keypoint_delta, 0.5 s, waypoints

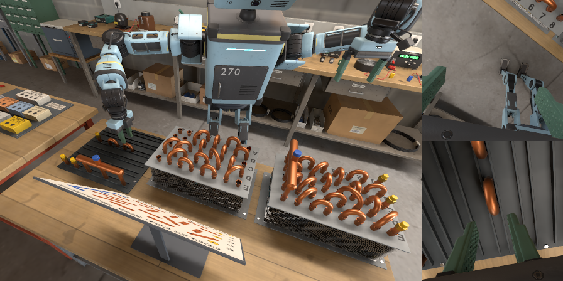R -364 608 668, 1 100 0, 33 0 94, 36. L 508 265 637, 0 100 0, -100 0 -4, 110. Base. Camera 705, 3 67 74, 100 -5 0

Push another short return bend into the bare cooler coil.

R489563507496499500498500500 L500500500 B500500500
